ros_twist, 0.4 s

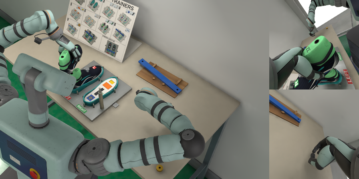R 480 -286 64, 0 0 -100, 78 -62 -1, 0, tips 15 31 90, 15 47 92, 5 36 62. L 424 170 210, -12 -4 -99, -31 95 0, 45, tips 13 -9 105, 17 -66 105, 3 -67 106. Base. Camera -257 -593 1195, 54 34 -77, 54 -84 1

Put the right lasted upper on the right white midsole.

right_twist: {linear: {x: 0.000, y: 0.001, z: 0.000}, angular: {x: 0.00, y: 0.00, z: 0.00}}
right_gripper: {position: 0.000}
right_thumb: {thumb_x: 0.000, thumb_y: 0.000, thumb_z: 0.000}
right_index: {index_x: 0.000, index_y: 0.000, index_z: 0.000}
right_middle: {middle_x: 0.000, middle_y: 0.000, middle_z: 0.000}
left_twist: {linear: {x: 0.000, y: 0.001, z: 0.000}, angular: {x: 0.00, y: 0.00, z: 0.00}}
left_gripper: {position: 0.030}
left_thumb: {thumb_x: 0.000, thumb_y: 0.000, thumb_z: 0.000}
left_index: {index_x: 0.000, index_y: 0.000, index_z: 0.000}
left_middle: {middle_x: 0.000, middle_y: 0.000, middle_z: 0.000}
cmd_vel: {linear: {x: -0.026, y: 0.120}, angular: {z: -0.596}}
